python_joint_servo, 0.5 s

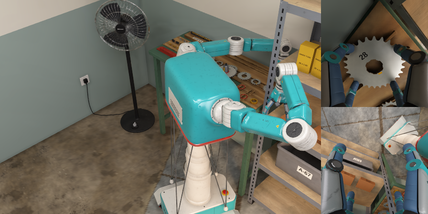R joints 86 93 -41 137 -50 103 163, 254 -299 260, 0 0 -100, 0 100 0, 126, tips 0 -73 123, 72 0 123, 0 72 123, -72 0 123. L joints 82 24 -66 33 -98 87 -47, 634 209 21, 0 0 -100, 34 -94 0, 98, tips 0 54 123, 56 0 123, 0 -57 123, -57 0 122. Torso joints 414. Base. Camera -532 -1231 1263, 20 74 -64, 95 -31 -7
right.servo_j([1.507, 1.616, -0.717, 2.390, -0.876, 1.795, 2.840])
right.gripper.move(0.126)
right.move_thumb(0.000, -0.073, 0.123)
right.move_index(0.072, 0.000, 0.123)
right.move_middle(0.000, 0.072, 0.123)
right.move_ring(-0.072, 0.000, 0.123)
left.servo_j([1.438, 0.421, -1.161, 0.568, -1.716, 1.515, -0.815])
left.gripper.move(0.098)
left.move_thumb(0.000, 0.054, 0.123)
left.move_index(0.056, 0.000, 0.123)
left.move_middle(0.000, -0.057, 0.123)
left.move_ring(-0.057, 0.000, 0.122)
torso.move(0.414)
base.move(0.000, 0.000, 0.000)

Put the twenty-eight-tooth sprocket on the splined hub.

right.servo_j([1.507, 1.620, -0.715, 2.392, -0.874, 1.794, 2.839])
left.servo_j([1.468, 0.454, -1.155, 0.616, -1.703, 1.558, -0.791])
left.gripper.move(0.082)
left.move_thumb(0.000, 0.040, 0.123)
left.move_index(0.030, 0.000, 0.122)
left.move_middle(0.000, -0.031, 0.122)
left.move_ring(-0.030, 0.000, 0.122)
